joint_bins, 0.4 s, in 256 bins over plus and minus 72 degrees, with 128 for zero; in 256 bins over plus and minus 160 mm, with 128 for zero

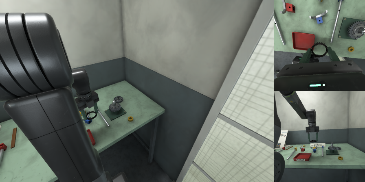R joints 1 14 99 0 67 -18, 427 -75 1007, 0 -1 -100, 29 -96 0, 57. Torso joints 409. Base. Camera -94 -47 1470, 70 -44 -56, -53 -85 0

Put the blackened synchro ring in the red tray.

106 123 145 128 116 150 109 128 128 128 128
